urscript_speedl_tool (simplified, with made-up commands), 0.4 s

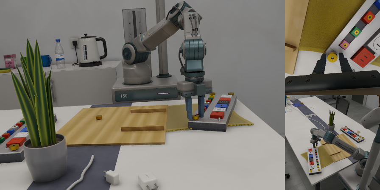R 163 305 992, -1 100 0, 94 0 35, 34. Base. Camera 355, -2 22 98, 100 7 0

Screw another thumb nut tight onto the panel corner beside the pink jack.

speedl(in_tool([0.000, 0.000, -0.002, 0.00, -0.01, -1.71]), a=5)
rq_move(177)
set_base([0.000, 0.000, 0.000])
